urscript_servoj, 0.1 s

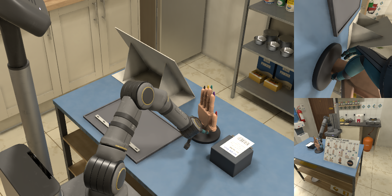R joints -28 51 -26 99 -44 -40 -19, 628 124 35, 74 -18 -64, 23 97 0, 61, tips 13 3 105, 20 77 105, 5 77 105. Torso joints 574. Base. Camera -349 -677 1111, 52 61 -59, 76 -65 0
servoj([-0.4925, 0.8944, -0.4455, 1.7264, -0.7605, -0.7034, -0.3357])
rq_move(61)
set_thumb([0.013, 0.003, 0.105])
set_index([0.020, 0.077, 0.105])
set_middle([0.005, 0.077, 0.105])
set_torso([0.574])
set_base([0.000, 0.000, 0.0000])

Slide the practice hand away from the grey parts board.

servoj([-0.4796, 0.9208, -0.4414, 1.6937, -0.7655, -0.7030, -0.3274])
set_thumb([0.013, 0.002, 0.105])
set_index([0.020, 0.076, 0.105])
